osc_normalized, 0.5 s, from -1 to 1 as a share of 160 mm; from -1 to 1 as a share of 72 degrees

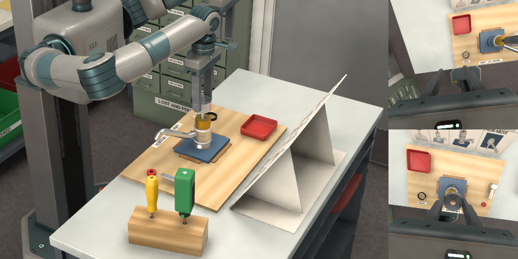R 554 -89 176, 0 0 -100, 1 -100 0, 54. L 486 160 253, 0 0 -100, 1 -100 0, 63. Camera 1344 -1508 1150, -42 72 -55, 86 51 1

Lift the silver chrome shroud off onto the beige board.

[0.004, -0.539, -0.265, 0.000, 0.000, 0.000, 0.31, 0.000, -0.004, 0.001, 0.000, 0.000, 0.000, 0.01]
